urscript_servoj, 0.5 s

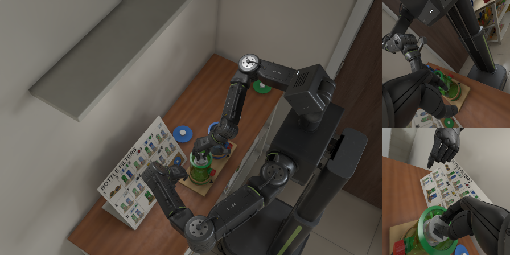R joints 80 9 -104 113 36 -66 81, 393 133 210, 0 7 -100, 79 61 4, 7, tips 12 29 105, 19 48 106, 5 49 105, -9 36 47, -18 35 43. L joints 91 75 -103 104 125 -77 -92, 394 301 256, 0 0 -100, 39 92 0, 23, tips 13 -15 105, 12 -64 105, 5 -36 62, -9 -34 55, -18 -33 50. Torso joints 840. Base. Camera 21 826 1704, 28 -45 -85, -85 -53 0
servoj([1.3963, 0.1641, -1.8080, 1.9670, 0.6247, -1.1552, 1.4198]) # right
rq_move(233) # right
set_thumb([0.012, 0.029, 0.105]) # right
set_index([0.019, 0.048, 0.106]) # right
set_middle([0.005, 0.049, 0.105]) # right
set_ring([-0.009, 0.036, 0.047]) # right
set_little([-0.018, 0.035, 0.043]) # right
servoj([1.5937, 1.3022, -1.8043, 1.8139, 2.1846, -1.3391, -1.6031]) # left
rq_move(182) # left
set_thumb([0.013, -0.015, 0.105]) # left
set_index([0.012, -0.064, 0.105]) # left
set_middle([0.005, -0.036, 0.062]) # left
set_ring([-0.009, -0.034, 0.055]) # left
set_little([-0.018, -0.033, 0.050]) # left
set_torso([0.840])
set_base([0.000, 0.000, 0.0000])

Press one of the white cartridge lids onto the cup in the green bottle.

servoj([1.3707, 0.1562, -1.8414, 1.9453, 0.5818, -1.1339, 1.4388]) # right
rq_move(239) # right
set_thumb([0.012, 0.028, 0.105]) # right
set_index([0.020, 0.049, 0.106]) # right
set_middle([0.005, 0.050, 0.105]) # right
servoj([1.5916, 1.3019, -1.8055, 1.8136, 2.1836, -1.3363, -1.6050]) # left
rq_move(181) # left
set_thumb([0.013, -0.014, 0.105]) # left
set_index([0.013, -0.064, 0.106]) # left
set_middle([0.005, -0.037, 0.062]) # left
set_torso([0.841])
set_base([0.000, 0.000, 0.0002])
